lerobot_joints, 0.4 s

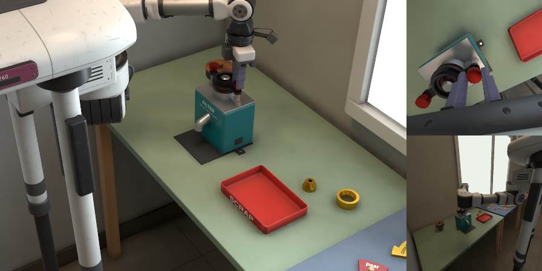R joints -68 92 82 112 85 96 154, 688 99 226, 0 -1 -100, -31 -95 0, 24. Torso joints 666. Base. Camera -245 -1120 1212, 44 66 -61, 83 -55 2
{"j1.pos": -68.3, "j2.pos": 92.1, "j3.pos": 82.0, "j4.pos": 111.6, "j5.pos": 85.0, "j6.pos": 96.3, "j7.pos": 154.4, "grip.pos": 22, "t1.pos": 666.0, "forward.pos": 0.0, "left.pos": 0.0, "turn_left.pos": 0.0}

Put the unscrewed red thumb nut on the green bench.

{"j1.pos": -68.5, "j2.pos": 93.4, "j3.pos": 82.9, "j4.pos": 111.7, "j5.pos": 84.3, "j6.pos": 95.0, "j7.pos": 123.1, "grip.pos": 0, "t1.pos": 666.0, "forward.pos": 0.0, "left.pos": -0.1, "turn_left.pos": 0.0}
